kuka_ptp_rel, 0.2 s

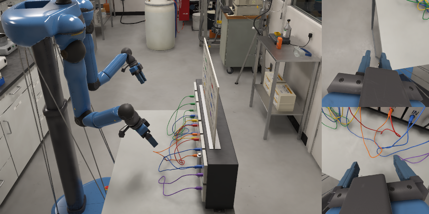R joints 39 -7 126 28 -103 -54, 407 -352 199, 46 21 -86, 42 -91 0, 94. L joints 39 -6 126 28 -104 -54, 407 354 200, 45 -21 -87, -42 -91 0, 28. Torso joints 809. Base. Camera 366 -1627 1094, 7 87 -49, 100 -9 -3

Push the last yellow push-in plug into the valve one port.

END
